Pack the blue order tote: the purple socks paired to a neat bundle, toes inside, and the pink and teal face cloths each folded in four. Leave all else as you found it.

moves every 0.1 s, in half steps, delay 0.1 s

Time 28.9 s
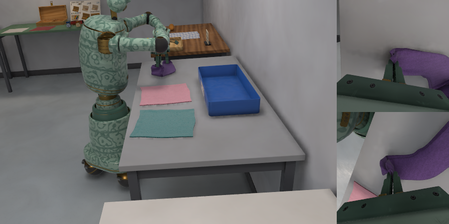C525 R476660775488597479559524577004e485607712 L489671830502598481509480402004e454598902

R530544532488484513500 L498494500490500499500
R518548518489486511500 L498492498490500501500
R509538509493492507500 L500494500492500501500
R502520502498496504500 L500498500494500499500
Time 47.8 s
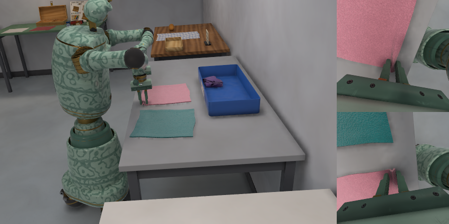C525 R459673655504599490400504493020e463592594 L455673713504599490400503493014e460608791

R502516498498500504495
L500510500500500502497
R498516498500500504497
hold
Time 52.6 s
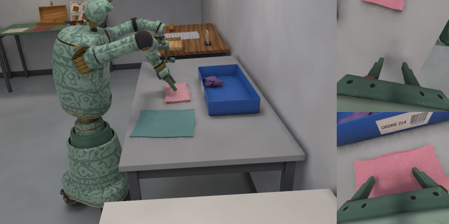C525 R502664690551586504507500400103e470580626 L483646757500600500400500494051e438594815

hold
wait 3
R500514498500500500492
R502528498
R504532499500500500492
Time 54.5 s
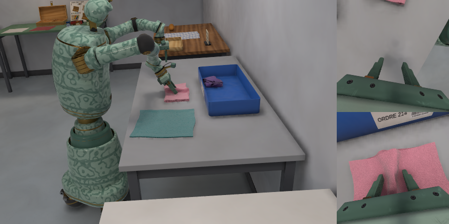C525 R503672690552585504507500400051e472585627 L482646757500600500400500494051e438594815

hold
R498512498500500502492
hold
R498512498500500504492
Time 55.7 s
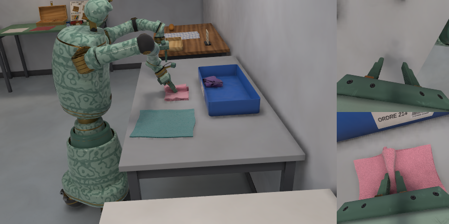C525 R503672690552585504507500400016e472585627 L482646757500600500400500494051e438594815

hold
hold
R499464494
R499416490500502500494
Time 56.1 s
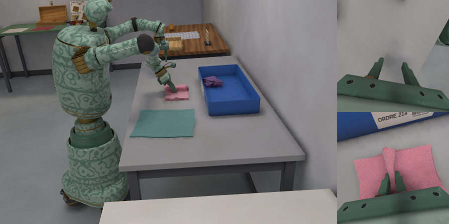C525 R503671690552585504507500400013e472585627 L482646757500600500400500494051e438594815

R501388490
R499382490500502498500
R499384492500500498495
R501386492500500498500
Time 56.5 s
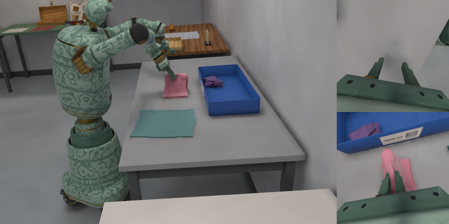C525 R503648687553584503506500400012e466571622 L482646757500600500400500494051e438594815

R507386491500502496500
R515388490
R531394490500502496500
R548408488
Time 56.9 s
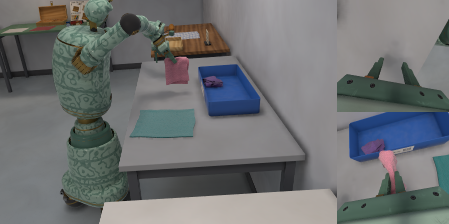C525 R506624685555583503505500400012e459559617 L483646757500600500400500494051e438594815

R570428489500500496500
R588448489501502494500
R600470490
R604484491499500494500
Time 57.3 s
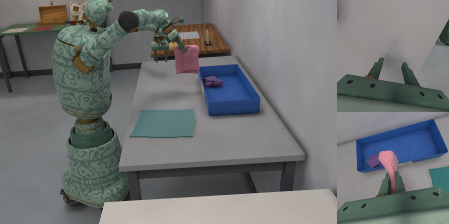C525 R523610683557582503504500400012e457556617 L483646757500600500400500494051e438594815

R606496491
R608502489501502494500
R606508491
R602512492
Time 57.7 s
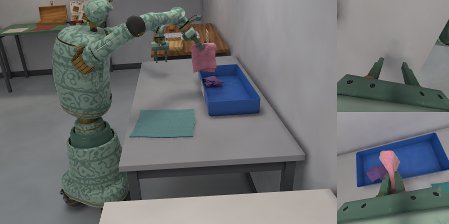C525 R546609681559581502504500400012e463563625 L483646757500600500400500494051e438594815

R590526493
R576542491500500498500
R550562490500502502500
R524578487499502506500
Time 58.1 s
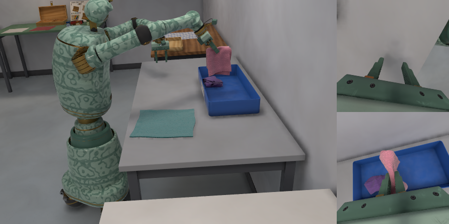C525 R564616679558581503504501400012e469576639 L483646757500600500400500494051e438594815

R507582477497500508500
R500578464497500508500
R498566447497502506500
R496554435498502504500
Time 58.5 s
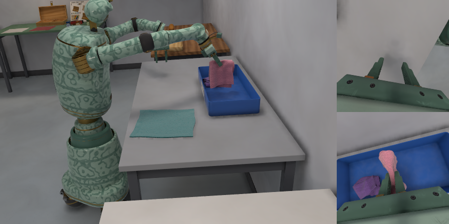C525 R566633673554584501503499400012e472586640 L483646757500600500400500494051e438594815

R497544427498500502500
R498538421496500501500
R498534421496502501500
R497532423496502500500
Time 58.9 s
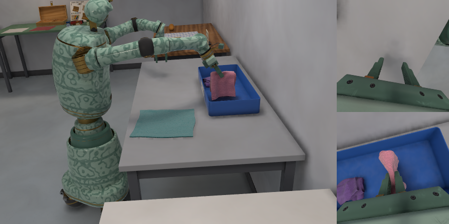C525 R566643657553585498502496400012e472589627 L483646757500600500400500494051e438594815

R497534425494502499500
R497534425494502499500
R499534429494502499500
R498534435494502501500
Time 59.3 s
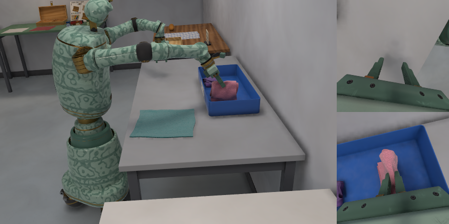C525 R566650641553584494501493400012e471591616 L483646757500600500400500494051e438594815

R499534443494502499500
R500536450494502499500
R499540456494502499500
R499540460494502499500
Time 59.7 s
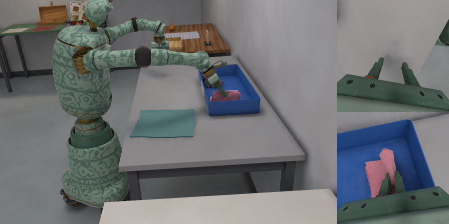C525 R566659629553584490500488401012e470595610 L483646757500600500400500494051e438594815

R498542464492502499500
R498540466492502499500
R498526480496502500500
hold
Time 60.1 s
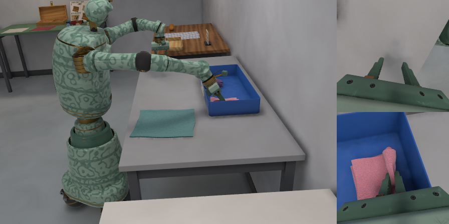C525 R566668621553583485499484401011e470600609 L483646757500600500400500494051e438594815

R498500500
hold
R498496500500500500540 L498500498500500500519
R488468499500500500540 L491504489
R480438500500500500540 L483506478498502500500
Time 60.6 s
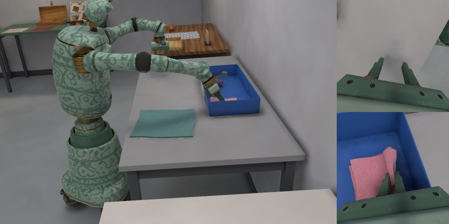C525 R566668621553583485498484401023e470601608 L483646757500600500400500494052e439594815

R476422501500500500518 L479506473496504500500
R472422501 L479508473
R463426503504506502500 L479508473498504500500
R450434510508512503500 L479508473498504500500
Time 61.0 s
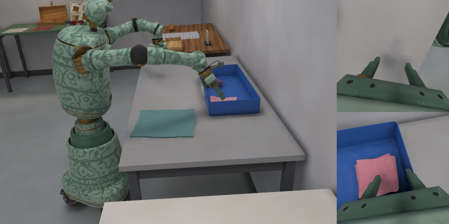C525 R561653621554583485498483401069e466590602 L479648751500600498400500496070e440595814

R429448523515524506500 L479508473498504500500
R407466535523538509500 L479508471496504500500
R392484543527550511500 L481508471
R383494548529556512500 L481508473498502500500
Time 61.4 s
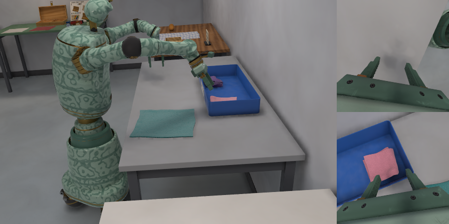C525 R546642625548587485481494402069e460579595 L475650745500600497400500499070e442596813

R379498549529558514500 L479508473498504500500
R377500551527560513500 L479508473496504500500
R379504551525562513500 L479508473496504500500
R381504552522562515500 L479508473
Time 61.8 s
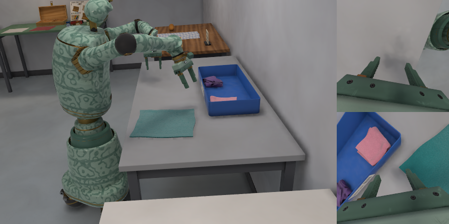C525 R521642636534593486442510419069e455574590 L470652739501600495400501501070e444597811

R381506550518560514500 L481508471498504500500
R381508548514558514500 L481508471498504500500
R385512546512556514500 L479508473498504500500
R390514545511554511500 L479508473496502498500
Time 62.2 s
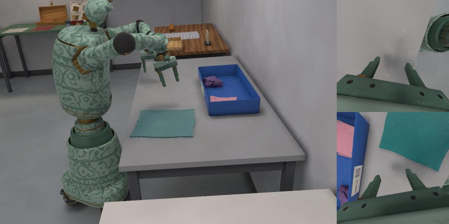C525 R495643646520597487412512454069e454574589 L466654733501600493400501504070e447598808

R394520543509548511500 L479508473496504500500
R398526542507542511500 L481508473498504500500
R407536539505536509500 L481510473498504500500
R413544536503528508500 L481510473
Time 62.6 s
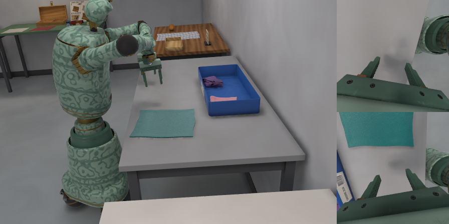C525 R473648655508599488401507489069e457577592 L462656727501600492400502506070e451599804

R415550532503522506500 L479508473496502500500
R424548529501518504500 L481506475496504500500
R451530518 L488504484
R483510506502502502500
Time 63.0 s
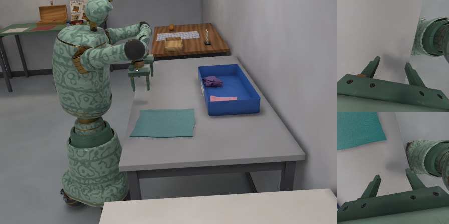C525 R455658662503599489400503508069e464584599 L458658722501599490400502509070e454600800

hold
hold
B500499500
B500495500
